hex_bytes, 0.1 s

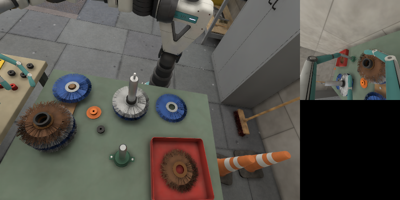R -363 461 277, 69 43 -59, -33 90 28, 98, tips 0 -42 199, 53 30 199, -55 32 200. Base. Camera 782, 15 84 52, 99 -17 0

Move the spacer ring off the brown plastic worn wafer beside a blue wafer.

83F7C78486CC7EE7F78418008008007D37E67FF8307E67FF800800800
